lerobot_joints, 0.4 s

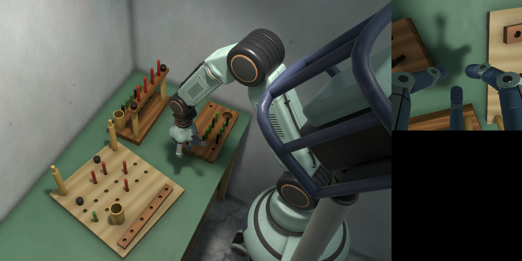R joints 13 26 121 1 29 -55, 393 -97 137, -2 -1 -100, 76 65 -2, 28, tips 0 -22 147, 19 11 147, -19 11 147. Torso joints 308. Camera 98 601 1207, 21 -58 -78, -90 -42 7
{"j1.pos": 13.1, "j2.pos": 26.1, "j3.pos": 121.0, "j4.pos": 0.9, "j5.pos": 28.7, "j6.pos": -54.5, "grip.pos": 20, "thumb_x.pos": 0.0, "thumb_y.pos": -22.1, "thumb_z.pos": 146.8, "index_x.pos": 19.3, "index_y.pos": 10.7, "index_z.pos": 146.9, "middle_x.pos": -19.5, "middle_y.pos": 11.1, "middle_z.pos": 147.1, "t1.pos": 308.3}

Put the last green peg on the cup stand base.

{"j1.pos": 0.2, "j2.pos": 28.6, "j3.pos": 114.0, "j4.pos": -0.3, "j5.pos": 32.8, "j6.pos": -53.2, "grip.pos": 20, "thumb_x.pos": 0.0, "thumb_y.pos": -22.8, "thumb_z.pos": 146.0, "index_x.pos": 19.2, "index_y.pos": 10.6, "index_z.pos": 146.9, "middle_x.pos": -19.8, "middle_y.pos": 11.0, "middle_z.pos": 146.3, "t1.pos": 308.3}
